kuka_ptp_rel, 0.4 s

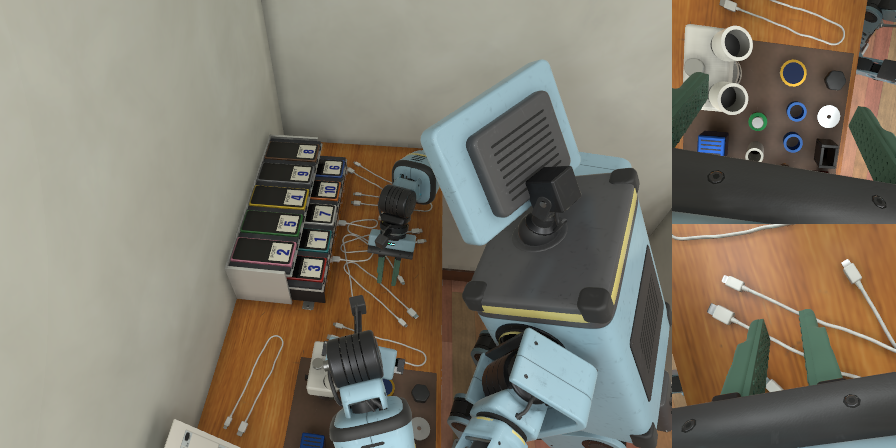R joints 111 23 -79 110 93 -69 -21, 414 53 87, -13 51 -85, 96 26 1, 25. L joints 139 86 -66 125 128 -100 -25, 336 335 278, 11 -39 -91, -97 -25 0, 110. Torso joints 339. Base. Camera 181 655 1125, 33 -53 -78, -88 -47 -5

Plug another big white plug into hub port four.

R: PTP_REL {A1 -1.60, A2 -6.36, A3 0.11, A4 -3.89, A5 7.82, A6 -8.39, A7 -23.58}
